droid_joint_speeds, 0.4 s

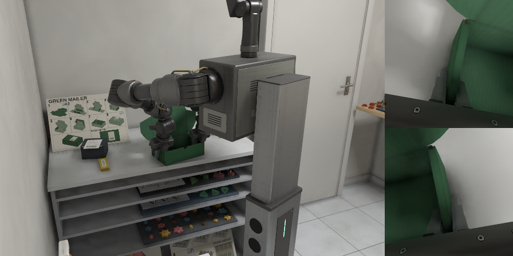R joints 83 7 -124 108 -69 -43 23, 481 -118 26, 46 -7 -89, -15 -99 0, 11. L joints 81 14 -119 103 -55 -40 -14, 516 103 24, 43 -6 -90, -14 -99 0, 10. Torso joints 836. Base. Camera -751 969 728, 71 -61 -34, -66 -75 -1

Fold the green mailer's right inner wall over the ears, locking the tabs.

[0.08, 0.10, 0.11, 0.01, 0.08, 0.28, -0.18, 0.92, 0.00, 0.00, 0.00, 0.00, -0.01, 0.00, 0.01, 0.92, 0.000, 0.000, 0.000, 0.000]
